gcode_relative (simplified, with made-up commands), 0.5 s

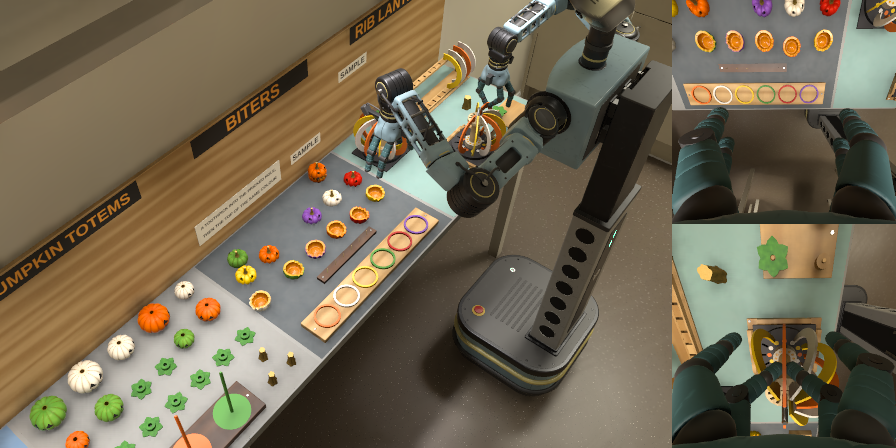R 360 -122 153, 0 -2 -100, -100 -1 0, 87, tips 19 -52 131, 19 51 131, -19 8 130, -19 -8 130. L 338 458 339, 0 0 -100, 0 -100 0, 112, tips 19 66 131, 19 -66 131, -19 -66 131, -19 66 131. Base. Camera -385 1499 1514, 44 -50 -75, -76 -64 -2

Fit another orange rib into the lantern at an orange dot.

T1 G91 G1 X0.1 Y0.5 Z-10.1 A0.0 B0.0 C0.0 S86.6
